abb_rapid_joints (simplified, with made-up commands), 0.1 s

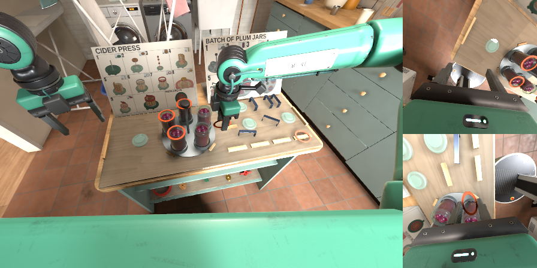R joints 110 31 -106 117 -78 78 -18, 475 -82 144, 0 -1 -100, -98 -18 0, 36. L joints 110 72 -91 130 107 -100 90, 408 322 227, 0 0 -100, 50 -86 0, 82. Torso joints 558. Camera 129 0 540, 60 -1 -80, -2 -100 0
T_ROB_R: MoveAbsJ [109.6,30.9,-106.3,117.1,-77.8,77.5,-18.0], v10, fine, tool0;
T_ROB_R: g_MoveTo 35.9;
T_ROB_L: MoveAbsJ [110.2,72.0,-90.6,130.1,106.8,-100.1,89.8], v10, fine, tool0;
T_ROB_L: g_MoveTo 82.3;
Set_torso [557.8];

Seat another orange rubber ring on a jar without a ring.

T_ROB_R: MoveAbsJ [109.7,23.6,-104.4,113.2,-75.9,77.4,-14.8], v400, fine, tool0;
T_ROB_R: g_MoveTo 34.9;
T_ROB_L: MoveAbsJ [110.2,72.0,-90.5,130.1,106.9,-100.1,89.8], v10, fine, tool0;
